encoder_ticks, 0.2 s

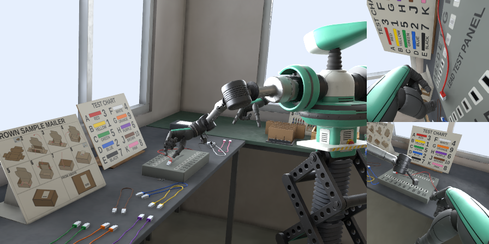R joints 63 6 -71 110 52 -66 56, 299 238 198, -36 35 -87, 69 73 1, 72, tips 15 -12 123, 15 106 124, 6 44 75, -10 40 66, -21 39 60. L joints 98 99 -124 113 16 -87 60, 289 635 88, -48 61 -62, -75 -65 -6, 9, tips 15 -29 125, 15 -64 125, 7 -44 74, -10 -40 66, -21 -39 60. Torso joints 261. Base. Camera -1364 1530 635, 85 -49 -21, -49 -87 6
2762,2120,1235,3294,2635,1292,2681,72,15,-12,123,15,106,124,6,44,75,-10,40,66,-21,39,60,3165,3172,632,3333,2232,1053,2735,9,15,-29,125,15,-64,125,7,-44,74,-10,-40,66,-21,-39,60,261,0,0,2048

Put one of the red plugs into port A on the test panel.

2762,2120,1234,3295,2634,1292,2682,72,15,-12,123,16,106,124,6,44,75,-10,40,66,-21,39,60,3170,3198,643,3342,2237,1077,2729,9,15,-29,124,15,-64,125,7,-43,74,-10,-40,66,-21,-39,59,261,0,0,2048
